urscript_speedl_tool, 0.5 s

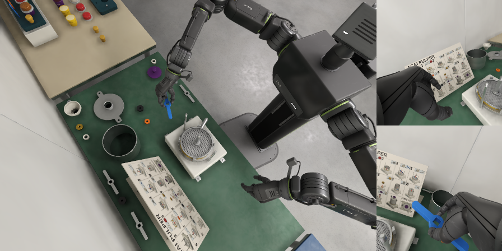R -29 812 410, 19 91 -36, -89 0 -46, 13, tips 14 21 104, 13 58 105, 6 37 54, -9 36 48, -18 35 44. L 268 742 84, -21 89 40, 88 0 47, 26, tips 13 -13 105, 13 -66 105, 5 -37 62, -8 -34 55, -18 -33 50. Base. Camera 1844, 7 93 36, 100 -7 0

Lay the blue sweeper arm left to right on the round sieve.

speedl(in_tool([0.209, -0.083, 0.062, 0.19, 0.00, -0.41]), a=5) # right
rq_move(255) # right
set_thumb([0.000, 0.003, 0.000]) # right
set_index([0.000, -0.002, 0.000]) # right
set_middle([0.000, 0.000, 0.000]) # right
set_ring([0.000, 0.000, 0.000]) # right
set_little([0.000, 0.000, 0.000]) # right
speedl(in_tool([-0.001, 0.000, 0.000, 0.00, 0.00, 0.00]), a=5) # left
rq_move(172) # left
set_thumb([0.000, 0.000, 0.000]) # left
set_index([0.000, 0.000, 0.000]) # left
set_middle([0.000, 0.000, 0.000]) # left
set_ring([0.000, 0.000, 0.000]) # left
set_little([0.000, 0.000, 0.000]) # left
set_base([0.000, 0.000, 0.000])
